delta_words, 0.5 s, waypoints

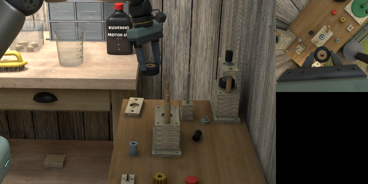R 35 493 1268, 17 97 -17, -71 0 -71, 55. Camera 748, 0 42 91, 100 1 0

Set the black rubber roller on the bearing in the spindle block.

R right 45 down 68 near 55 cw 8 close 13
